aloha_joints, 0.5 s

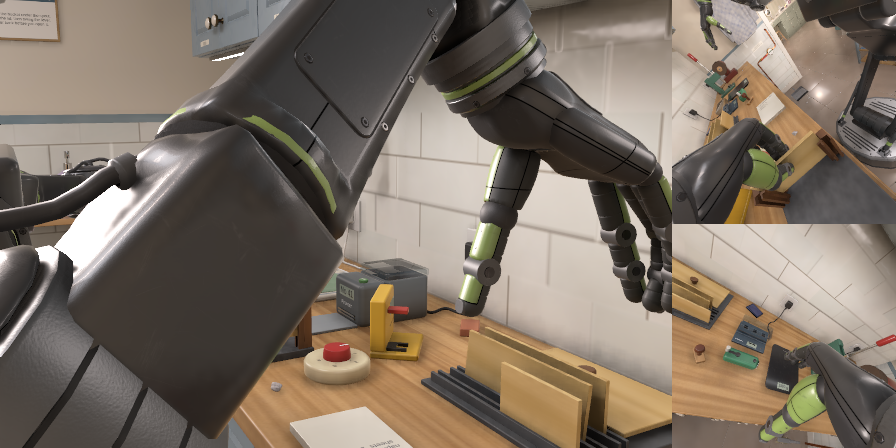R joints 105 84 -65 113 -98 98 -141, 395 -425 293, -1 0 -100, 97 -26 -1, 96, tips 15 -12 123, 21 106 124, 4 106 125, -13 107 122, -28 104 102. L joints 80 60 -78 88 125 -83 -74, 446 253 102, -4 -7 -100, 18 98 -8, 0, tips 15 -39 124, 21 -54 126, 4 -53 125, -13 -50 123, -27 -49 108. Torso joints 438. Base. Camera 91 -719 406, 44 88 -17, 89 -45 -1
[1.404, 1.040, -1.355, 1.528, 2.182, -1.447, -1.286, 0.00, 0.015, -0.039, 0.124, 0.021, -0.054, 0.126, 0.004, -0.053, 0.125, -0.013, -0.050, 0.123, -0.027, -0.049, 0.108, 1.827, 1.475, -1.140, 1.978, -1.715, 1.716, -2.453, 1.00, 0.015, -0.012, 0.123, 0.021, 0.106, 0.124, 0.004, 0.106, 0.125, -0.013, 0.107, 0.122, -0.028, 0.104, 0.102, 0.438, 0.000, 0.000, 0.000]

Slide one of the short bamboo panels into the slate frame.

[1.376, 1.039, -1.358, 1.528, 2.172, -1.431, -1.309, 0.00, 0.014, -0.069, 0.109, 0.019, -0.031, 0.114, 0.005, -0.047, 0.122, -0.012, -0.044, 0.120, -0.027, -0.048, 0.108, 1.827, 1.475, -1.140, 1.978, -1.715, 1.716, -2.453, 1.00, 0.015, -0.012, 0.123, 0.021, 0.106, 0.124, 0.004, 0.106, 0.125, -0.013, 0.107, 0.122, -0.028, 0.104, 0.102, 0.438, 0.000, 0.000, 0.000]
